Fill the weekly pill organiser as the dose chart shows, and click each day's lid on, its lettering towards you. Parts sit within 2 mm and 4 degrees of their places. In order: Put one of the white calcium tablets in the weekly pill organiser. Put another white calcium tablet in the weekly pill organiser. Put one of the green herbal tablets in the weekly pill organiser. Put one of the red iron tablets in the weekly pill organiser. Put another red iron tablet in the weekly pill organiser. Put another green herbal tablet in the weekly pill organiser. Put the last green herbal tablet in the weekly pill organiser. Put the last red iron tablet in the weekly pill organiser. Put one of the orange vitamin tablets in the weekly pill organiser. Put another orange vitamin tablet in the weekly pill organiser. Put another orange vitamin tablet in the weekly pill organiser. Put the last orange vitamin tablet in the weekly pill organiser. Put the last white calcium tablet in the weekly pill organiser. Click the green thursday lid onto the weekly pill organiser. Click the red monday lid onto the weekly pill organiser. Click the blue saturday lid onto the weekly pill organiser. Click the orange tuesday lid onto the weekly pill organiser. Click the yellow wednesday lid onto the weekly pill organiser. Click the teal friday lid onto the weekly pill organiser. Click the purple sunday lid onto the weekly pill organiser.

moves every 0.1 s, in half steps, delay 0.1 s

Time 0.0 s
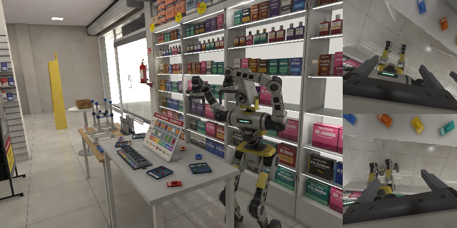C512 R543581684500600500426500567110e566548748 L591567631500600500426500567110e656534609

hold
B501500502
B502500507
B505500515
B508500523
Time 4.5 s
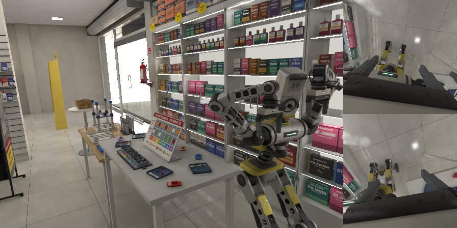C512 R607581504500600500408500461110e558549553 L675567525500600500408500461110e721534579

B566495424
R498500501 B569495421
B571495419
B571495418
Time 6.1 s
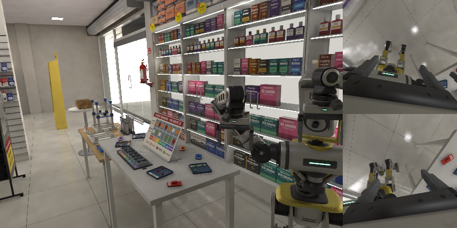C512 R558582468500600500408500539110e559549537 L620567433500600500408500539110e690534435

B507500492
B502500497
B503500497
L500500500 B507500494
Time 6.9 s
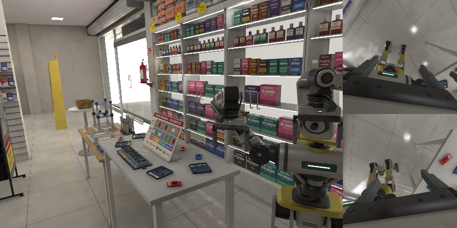C512 R553581465500600500410500544110e558549534 L614567428500600500410500544110e683534426

B526500479
B529499476
B532499472
R498500501 B535499470
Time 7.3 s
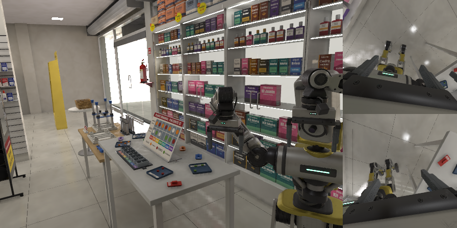C512 R547581462500600500413500550110e556549531 L604567420500600500414500550110e674534414

B538499467
R500500500 B541499465
B544498462
B547498460
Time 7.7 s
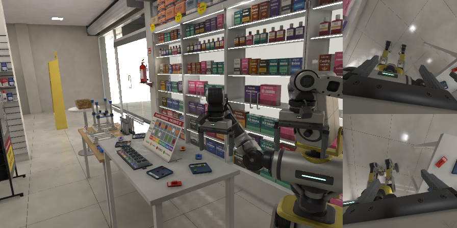C512 R537581458500600500419500558110e553549526 L590567411500600500419500559110e659534398

B550498458
B552498455
B555498453
L498500501 B557497451
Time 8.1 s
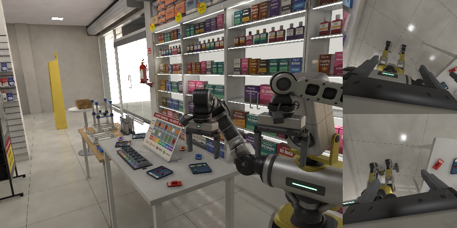C512 R523581454500600500427500569110e548549519 L570567400500600500427500569110e637534380

B560497449
B562497447
B564497445
B566497443
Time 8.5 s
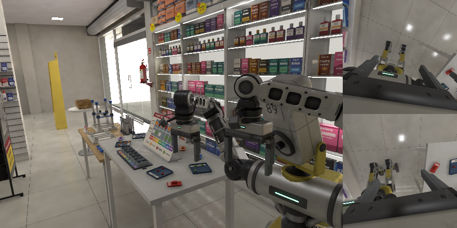C512 R506581452500600500439500579110e542549513 L544567392500600500439500579110e608534361

B568496442
B569496441
B571496440
B572496438
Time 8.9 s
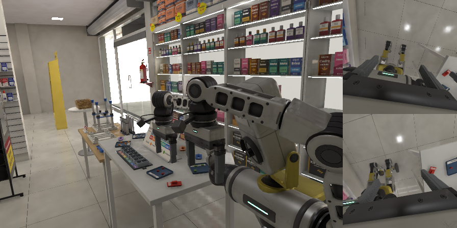C512 R487581453500600500453500589110e533549507 L514567387500600500454500589110e572534346

B573496437
B574496436
R501500502 B575495436
B576495435
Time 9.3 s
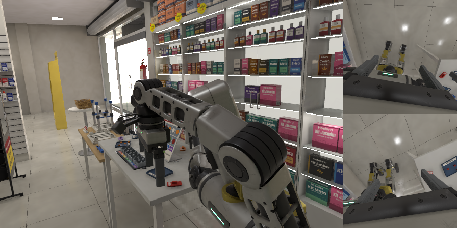C512 R467581458500600500471500596110e522549502 L481567388500600500471500596110e531534336

B577495435
B577496434
B577496434
B577495434
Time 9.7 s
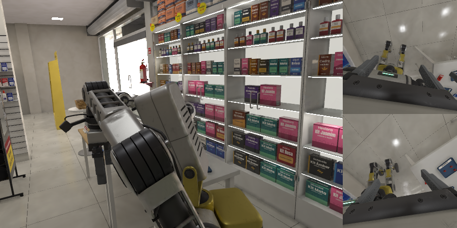C512 R448581466500600500490500600110e510549499 L447567395500600500491500600110e486534335

B577495434
B577495434
B576496434
B576496435
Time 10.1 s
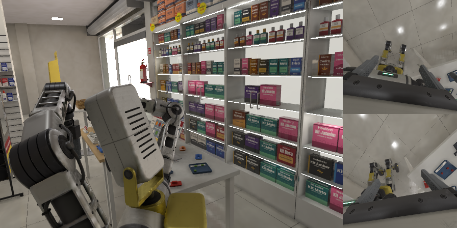C512 R430581479500600500510500599110e498549498 L416567409500600500511500599110e442534342

B575496436
B574495437
B573495437
B572496438
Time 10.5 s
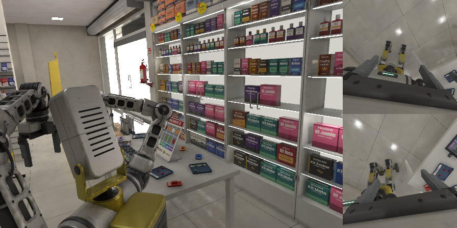C512 R416581494500600500529500596110e486549500 L388567428500600500530500596110e401534358

B571497440
B569497441
B567496442
B565496444
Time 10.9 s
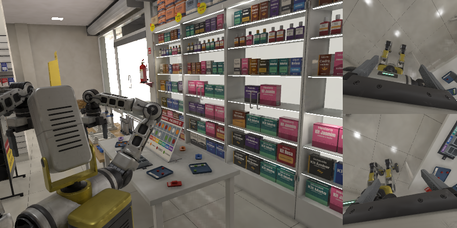C512 R405581510500600500546500589110e475549504 L366567451500600500546500589110e366534379

B564497446
B562497448
B559497449
B557497451
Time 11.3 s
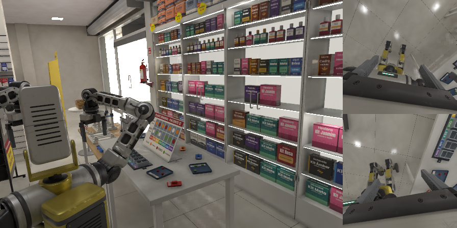C512 R399581527500600500560500580110e466549509 L350567474500600500560500580110e338534404

B554498453
B552498456
R500500500 B549498458
B547498460
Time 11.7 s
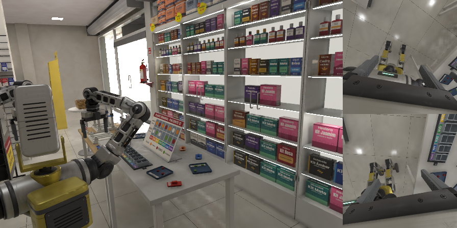C512 R395581541500600500570500571110e459549514 L340567496500600500570500571110e317534429

B544499463
B540499465
B537499468
B534499471
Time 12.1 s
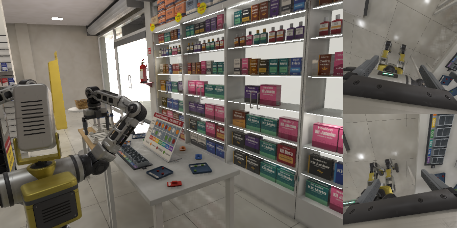C512 R394581553500600500578500563110e454549520 L334567514500600500578500563110e304534451

B531499473
B528500476
R500500500 B525500479
B521500482
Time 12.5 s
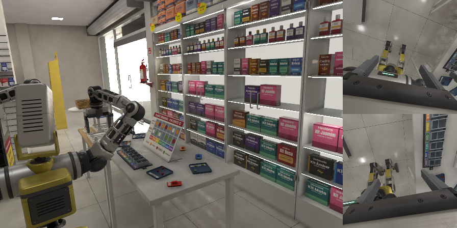C512 R394581562500600500582500557110e451549523 L331567527500600500583500556110e295534467

L499500498 B518499485
B514500488
B511500491
B507500494
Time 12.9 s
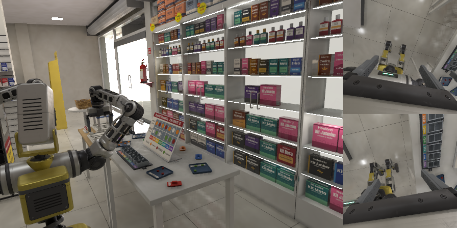C512 R394582566500600500585500553110e449549526 L329567535500600500585500553110e291534477

hold
hold
hold
hold
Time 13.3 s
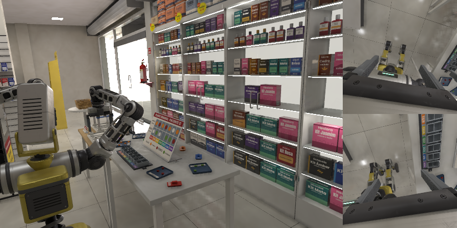C512 R394581567500600500585500553110e449549527 L329567536500600500585500552110e290534479

hold
hold
R500492500e500494500 L500492500e500494500
R500482500e500482500 L500482500e500482500
R500470500e500468500 L500470500e500468500
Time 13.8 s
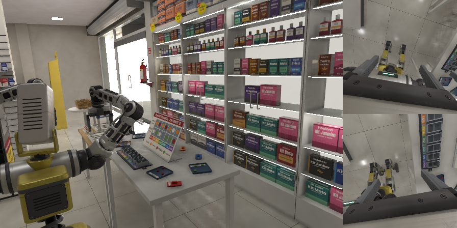C512 R394581567500600500585500553110e449548527 L329566536500600500585500552110e290533479

R500460500e500460500 L500460500e500460500
R500452500e498456501 L500452500e503458501
R500450500e497456499 L500450500e503458501
R500450500e497456499 L500452500e503458501
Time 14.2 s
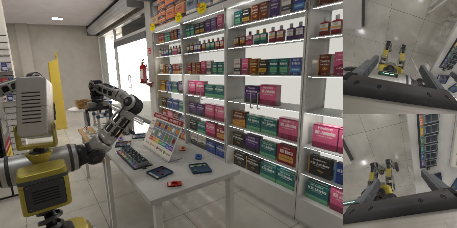C512 R394572567500600500585500553110e449540527 L329558536500600500585500552110e290526479

R500454500e498458501 L500456500e501458502
R500462500e500460500 L500460500e498458501
R500462500e502460499 L500460500e498458501
R500460500e500458500 L500458500e500458500
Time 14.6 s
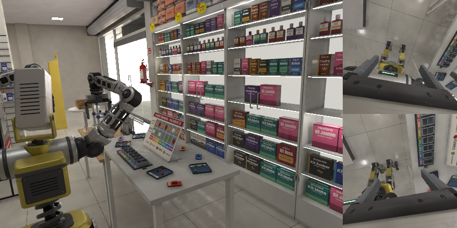C512 R394563567500600500585500553110e448531527 L329548536500600500585500552110e291517480

R500456500e500458500 L500458500e500458500
R500458500e500458500 L500458500e500458500
R500458500e500458500 L500460500e500458500
R500460500e500458500 L500460500e500458500
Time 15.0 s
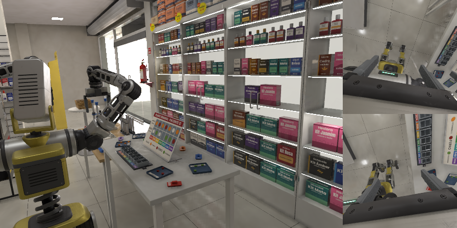C512 R394553567500600500585500553110e448522527 L329539536500600500585500552110e291507480

R500460500e500458500 L500460500e500458500
R500460500e500458500 L500458500e500458500
R500460500e500460500 L500460500e500458500
R500460500e500460500 L500460500e500460500
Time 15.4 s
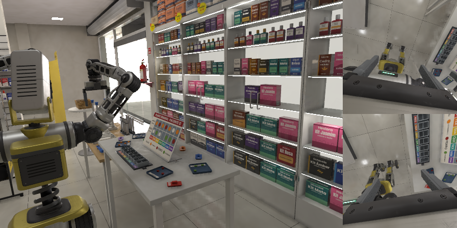C512 R394545567500600500585500553110e448513527 L329530536500600500585500552110e291498480

R500464500e503462501 L500464500e497460499
R500472500e504464500 L500472500e495460498
R500486500e504478500 L500486500e496474497
hold
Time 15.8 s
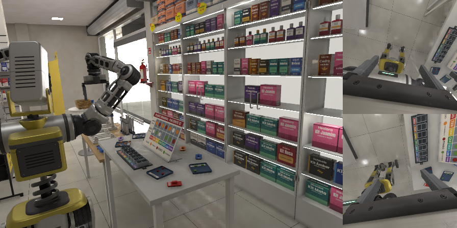C512 R394537567500600500585500553110e449504527 L329522536500600500585500552110e290490479

hold
hold
hold
hold
B500500499
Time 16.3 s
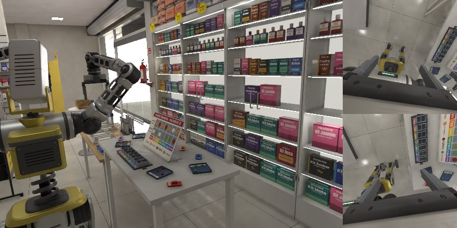C512 R394537567500600500585500553110e449504527 L329522536500600500585500552110e290489479

B502500494
B505500487
B508500480
B511500474
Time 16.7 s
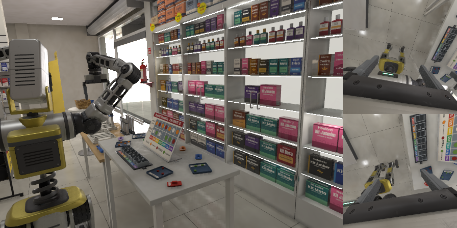C512 R395537567500600500586500550110e450504526 L330522537500600500587500550110e290489481

B513500467
L501500502 B516499461
R502500499 B518499455
B520499449
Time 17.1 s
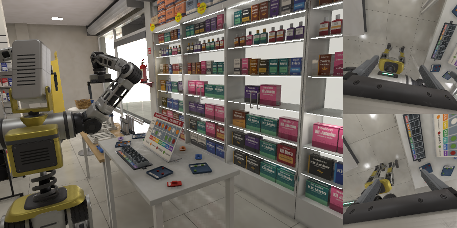C512 R402536568500600500591500541110e452504522 L334522545500600500591500541110e288489493

B522499444
B524499439
B526498434
B528498430
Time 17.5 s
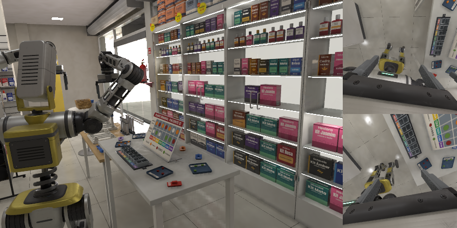C512 R414537568500600500597500525110e454504514 L343522557500600500597500524110e288489512

B530498426
B531498423
B531498420
R502500499 B532497418
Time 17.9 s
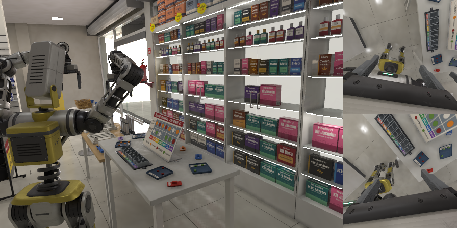C512 R428537565500600500600500503110e456504503 L357522571500600500600500502110e294489538

B533497417
L502500499 B534497416
B534498414
B534498414
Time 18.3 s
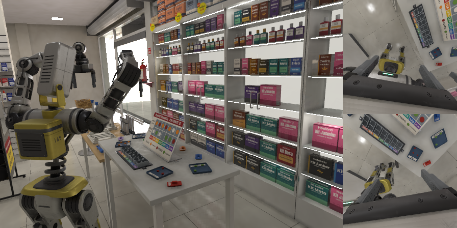C512 R443537558500600500597500478110e455504491 L376522581500600500597500477110e306489565

B533497415
B533497416
B533497417
B532498420
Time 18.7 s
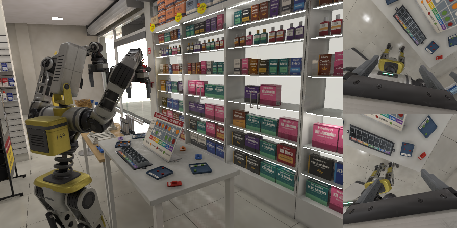C512 R456537546500600500589500454110e450504479 L397522586500600500588500453110e325489589

B531498422
B529498425
B528498429
B527498433
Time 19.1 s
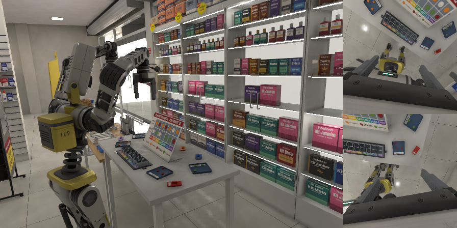C512 R465537534500600500576500434110e444504470 L416522586500600500575500434110e348489605

B525499437
B523499442
B521499448
B518499454
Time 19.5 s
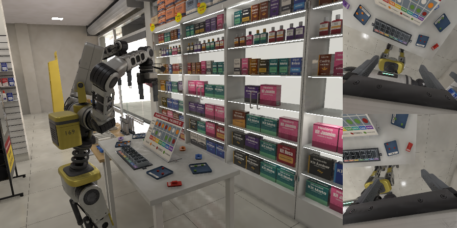C512 R470537523500600500562500422110e437504464 L431522583500600500562500421110e368489615

B516499459
B514500465
R501498502 B511500471
B508500478
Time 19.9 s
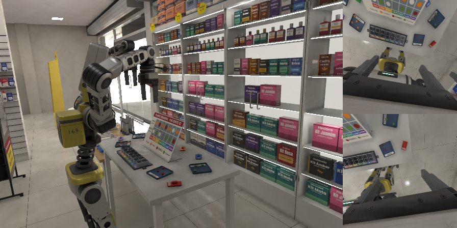C512 R472537515500600500553500415110e432504460 L441522580500600500552500415110e383489619

R498500501 L498498501 B506500485
B504500492
hold
hold
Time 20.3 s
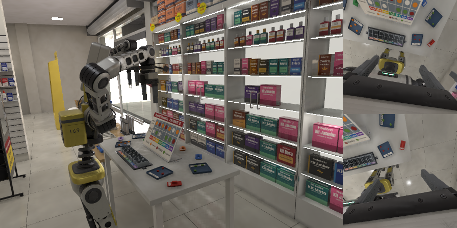C512 R472537513500600500549500413110e430504459 L444522579500600500549500413110e389489620

R500500500
hold
hold
hold
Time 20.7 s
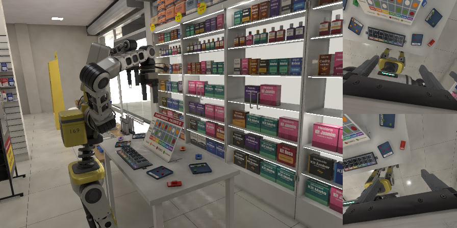C512 R472537513500600500549500413110e430504459 L444522579500600500549500413110e389489620

hold
L497514521500498500460
L494532546500496500460
L490552574500492500460
L489564593500490500460e464514574
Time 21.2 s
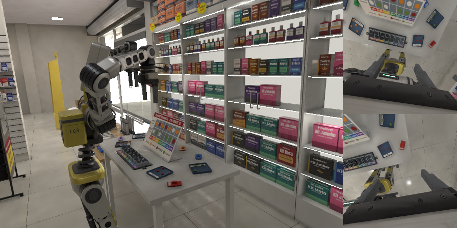C512 R472537513500600500549500413110e430504459 L443525583500600500550500413070e387489625

L486570601500488500474e458520577
L484570602500486500500e469534590
L485570604500484500500e473544590
L488570605500484500500e469544576
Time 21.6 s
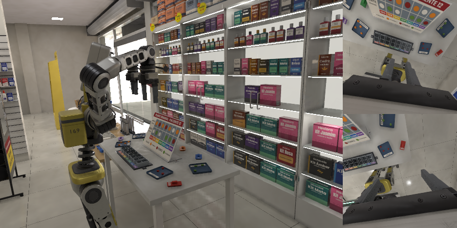C512 R472536513500600500549500413110e430504459 L440539604500600500558500418029e380494642

L487570603500484500500e463542564
L486570601500484500500e464546561
L484572602503482501500e471560566
L485572604503482501500e470562560
